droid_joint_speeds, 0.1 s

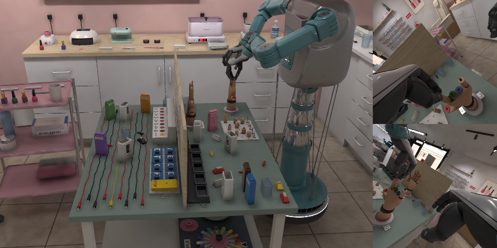R joints 49 75 -90 129 -24 -25 101, 385 -196 207, 28 36 -89, 84 36 41, 58, tips 15 10 124, 21 83 125, 4 83 125. L joints 70 19 -93 116 29 -95 96, 404 20 213, 0 1 -100, -100 -1 0, 1, tips 16 -38 124, 21 -50 124, 4 -57 125. Torso joints 417. Base. Camera 765 1960 921, -5 -89 -45, -100 5 0

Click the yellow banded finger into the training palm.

[0.01, -0.01, 0.00, -0.01, 0.02, 0.01, -0.01, 0.39, 0.000, 0.000, 0.000, 0.000, 0.000, 0.000, 0.000, 0.000, 0.000, -0.05, -0.02, -0.03, -0.06, -0.06, 0.04, 0.01, 1.00, 0.010, -0.012, 0.005, 0.000, 0.000, 0.000, 0.000, 0.000, 0.000, -0.001, 0.000, 0.000, 0.00]
